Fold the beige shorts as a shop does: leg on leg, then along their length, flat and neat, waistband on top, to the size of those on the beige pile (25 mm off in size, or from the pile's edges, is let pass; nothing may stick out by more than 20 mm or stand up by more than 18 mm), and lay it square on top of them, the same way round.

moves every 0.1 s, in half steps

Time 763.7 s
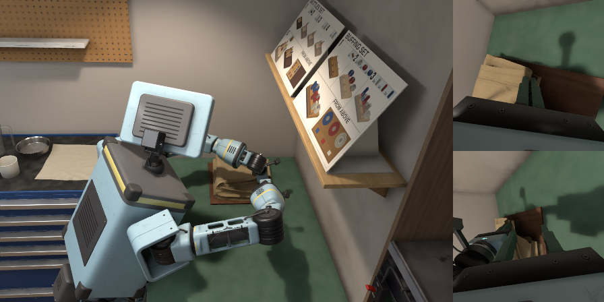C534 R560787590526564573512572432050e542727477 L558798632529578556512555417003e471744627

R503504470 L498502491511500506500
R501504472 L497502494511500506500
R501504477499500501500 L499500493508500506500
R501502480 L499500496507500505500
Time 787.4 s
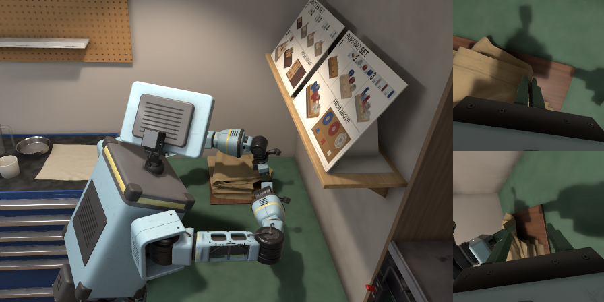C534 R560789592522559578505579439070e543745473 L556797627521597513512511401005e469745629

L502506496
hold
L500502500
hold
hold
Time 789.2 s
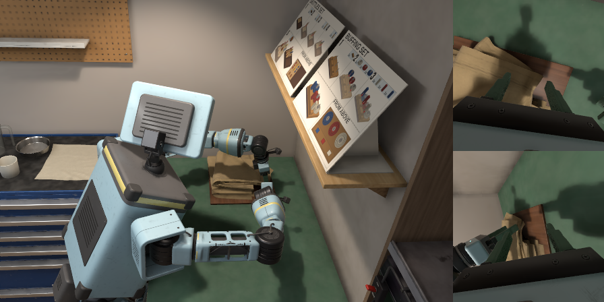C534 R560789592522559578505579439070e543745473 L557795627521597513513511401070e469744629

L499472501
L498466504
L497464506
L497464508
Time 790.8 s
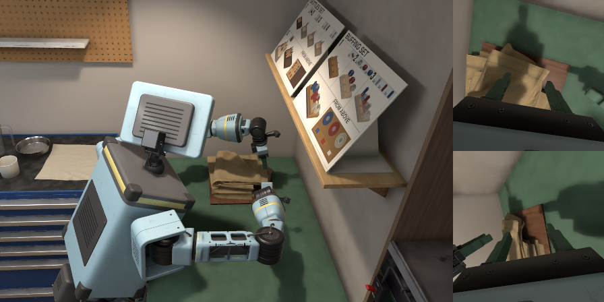C534 R560789592522559578504579439070e543745473 L554776634521597513513510401070e467735632

R500500503503500500500 L492490515
R500500506 L492488518e491490508
R498502507503502500500 L491486519e488486511
R497502508504502499500 L488486522
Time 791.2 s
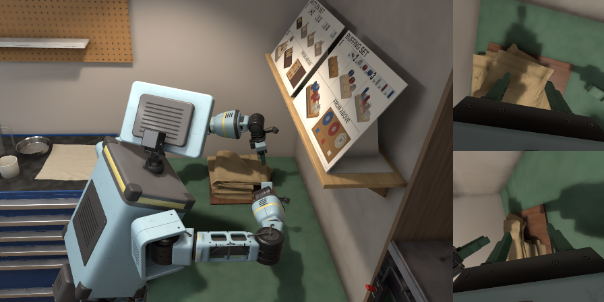C534 R559790593522557579504580441070e543746473 L552774638521597513513510401070e465733634

R495506513 L486486526
R496500520504500499500 L487480528
R495504524506500500500 L486480529
R493506528 L486480529
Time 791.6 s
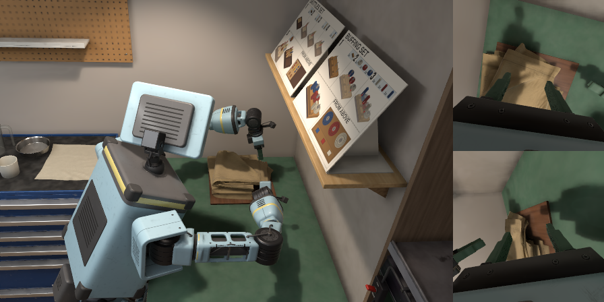C534 R558790598522554581504582443070e542749476 L549769644521597513513510401070e462732636

R493508531503500500500e493510528 L486482529499500499500
R493508534504502499500e492514529 L485484528
R490508536506502500500e492516529 L487484525
R488510535 L489486524
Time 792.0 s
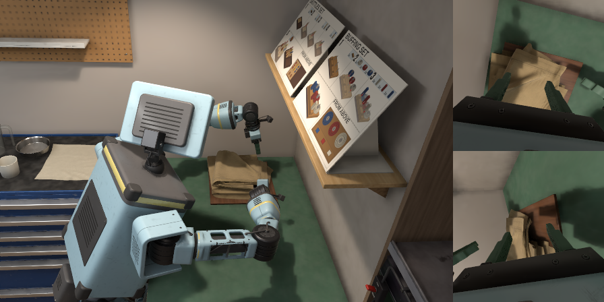C534 R556792605523552582504584446070e541752483 L546766649522597512513509401070e459730639

R493506534504500499500 L490484522
R493506531 L491486519
R493508525 L492490515
R496504520 L494492511
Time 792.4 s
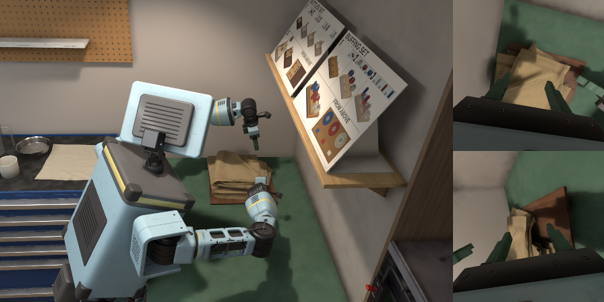C534 R555794612523551583504585447070e539755489 L544763653522597512513509401070e458729640

R497502511
hold
R499500499503500500500
hold
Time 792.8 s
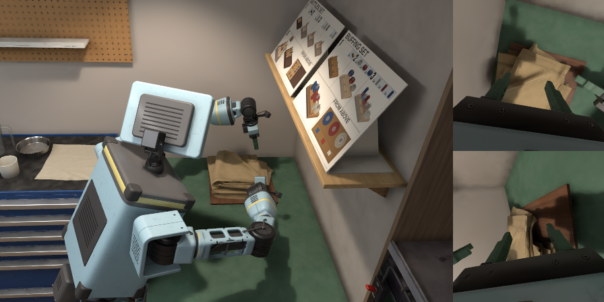C534 R555794612523550583504585448070e538756490 L544763654522597512513509401070e458729640

R500500500500500500500
hold
hold
R500502506504502504500
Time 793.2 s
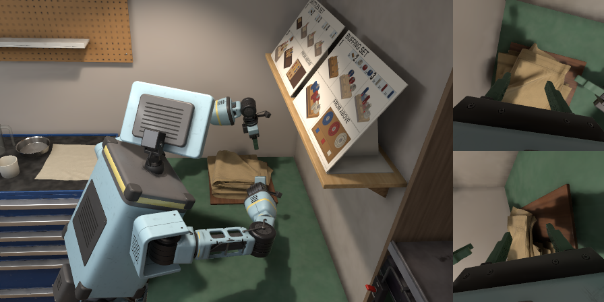C534 R555794613523550584504585448070e538756490 L544763654522597512513509401070e458729640

R501500510507504510500
R499500511509504513500
R499498514511506512500e495512507
R499500514511506515500e494514508
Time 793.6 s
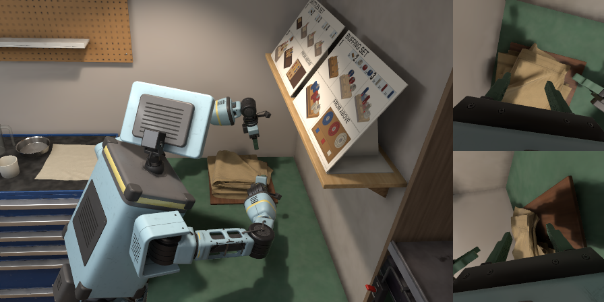C534 R555794615522546586494589454070e537759491 L544763653522597512513509401070e458729640

R501500516511506515500e491520508
R501500516513506515500e491522508
R499500517513506515500e491522508
R501498516511506515500e490522509
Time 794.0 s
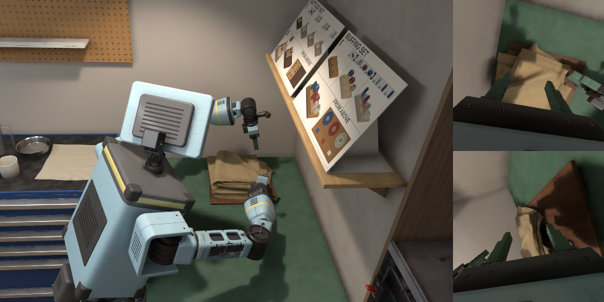C534 R555794619521540589481591463070e535763493 L544763653522597512513509401070e458729640

R501498513509506513500e490522507
R501498513511504512500
R499500511509504510500
R498500515
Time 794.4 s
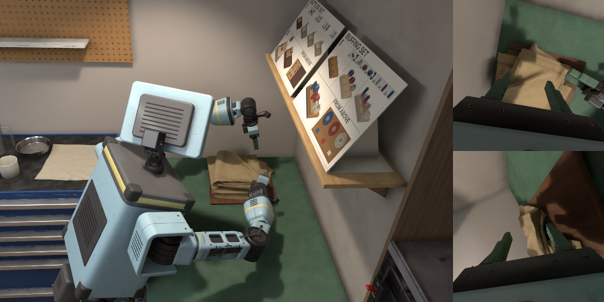C534 R555793621521536591473591470070e533767495 L544763653522597512513509401070e458729640

R499500520
R499500523500500500500
R498500521
R501498518
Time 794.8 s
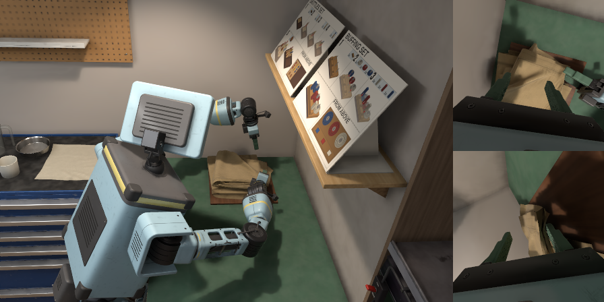C534 R555794626521536591472591470070e531767499 L544763654522597512513509401070e458729640

R502496514
R501494513
R498492513
R499490514
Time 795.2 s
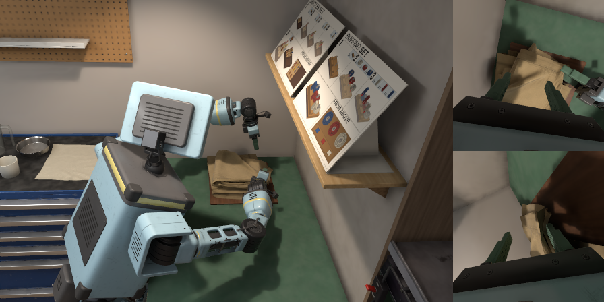C534 R555792629521536591472591470071e530765503 L544763653522597512513509401070e458729640

R501488513
R502486511
R502488509e499482511
R501494504
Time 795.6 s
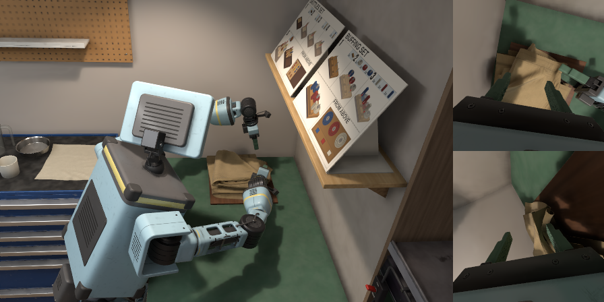C534 R555790631520536591472591470070e530762505 L543763654522597512513509401070e458729640

hold
hold
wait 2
L501504501500500500535
L501510501
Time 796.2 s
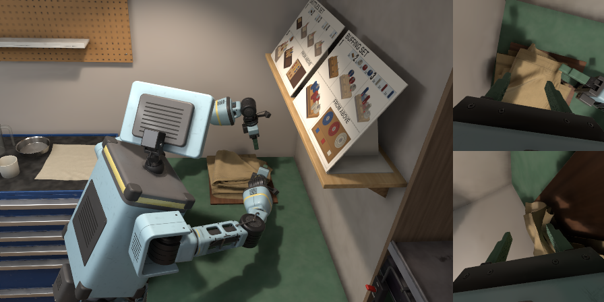C534 R555790631521536591472591470070e530761505 L544763654522597512513509401074e458729640

L503516500500500497500
L506520500
L506526500502500496500
L507530499502502496500
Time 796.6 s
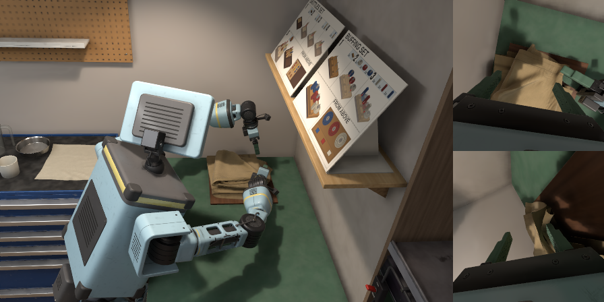C534 R555790631521536591472591470070e530761505 L544767654523596512513510401105e457731641

L506534500502502493500
L507538502502500493500
L507542502502500493500
L507542499502502493500
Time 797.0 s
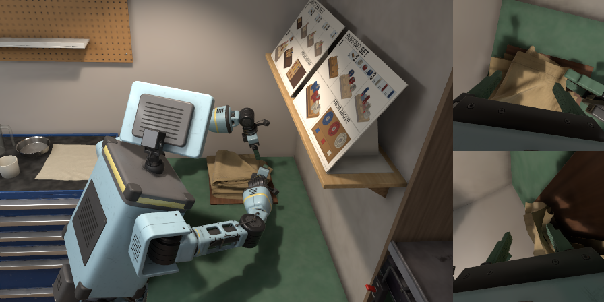C534 R555790631521536591472591470070e530761505 L546776654528595514513511401105e455737643

L506542500503502492500
L507540502503502492500e483518510
L506540500503502492500
L504538502503500492500
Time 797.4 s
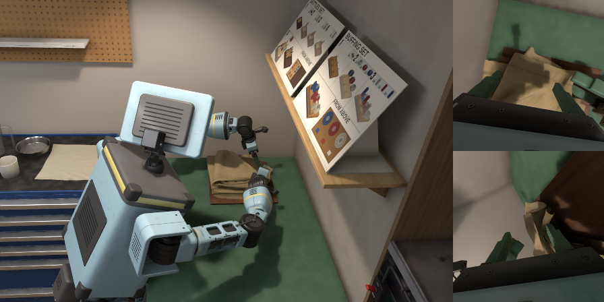C534 R555790631521536591472591470070e530761505 L547785654534593516512513402105e452741645

L503536500502500493500
L503532500
L503530500
L503526500
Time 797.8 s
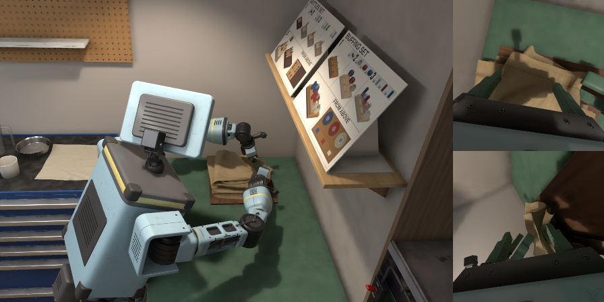C534 R555790631521536591472591470070e530761505 L548792654537591517513513402105e451745646

L500522500
L500518500
L500514500
L500512500
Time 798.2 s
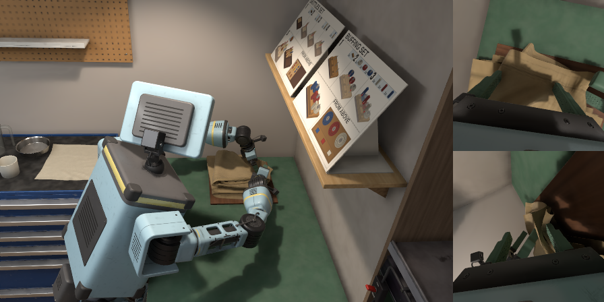C534 R555790631521536591472591470070e530761505 L548796654537591517513513402105e451747646

L500510500
L500508500
hold
L500502500
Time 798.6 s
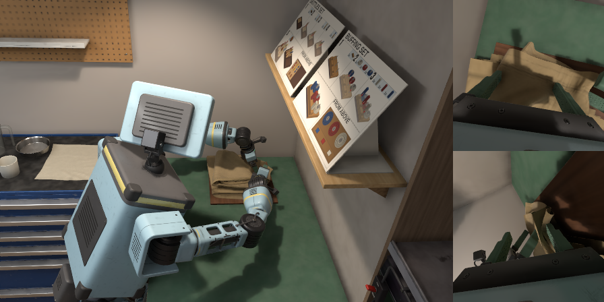C534 R555790631521536591472591470070e530761505 L548798654537591517513513402105e451748646

L500502500
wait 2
L500504500
R501500501
L500504500
R501500504
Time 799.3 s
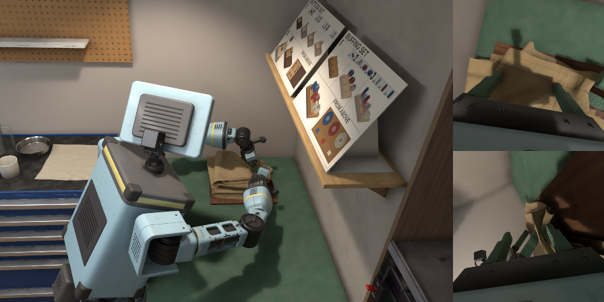C534 R555790631521536591472591470070e530761505 L548798654537591517513513402105e451748646

R503500506
R502500509
R502500509
R504500507
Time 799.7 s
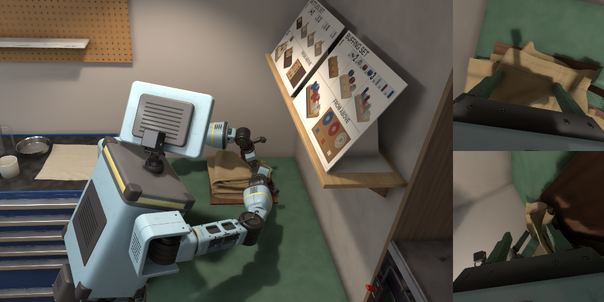C534 R556790633520536591472591470070e529760507 L548798654537591517513513402105e451748646

R504500507
R504500507
R504500507
R502500509
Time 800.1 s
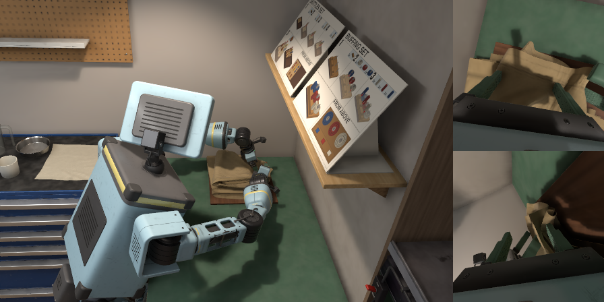C534 R556790634520536591472591470070e529759509 L548798654537591517513513402105e451749646

R502500509
R504502507
R503502506
R503500506
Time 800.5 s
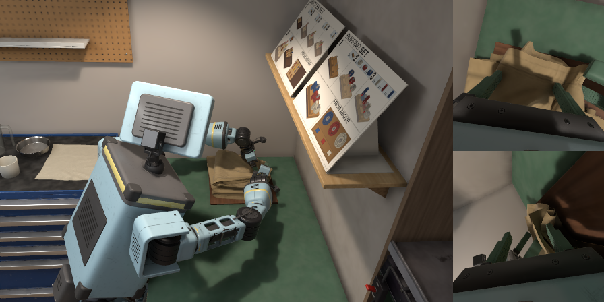C534 R557790635520536591472591470070e528758511 L548798654537591517513513402105e451749646

hold
hold
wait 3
R500504503
R498506504499500501500
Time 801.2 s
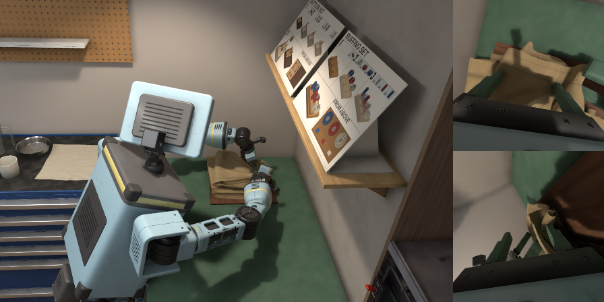C534 R557790635520537591472591470070e527758511 L548798654537591517513513402105e451749646

R498506504
R497506503497500500500
R496508504497500500500
R496508504497500500500
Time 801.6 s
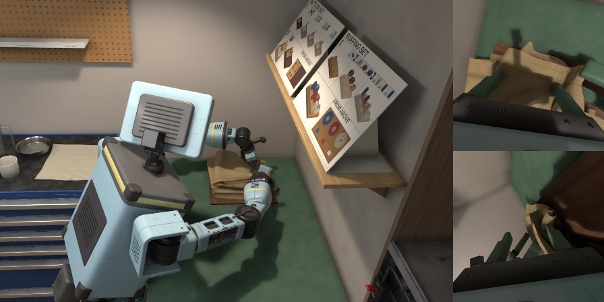C534 R556790636520538590472590468070e527757512 L548798654537591517513513402105e451748646

R497508506
R497508508
R495508510
hold
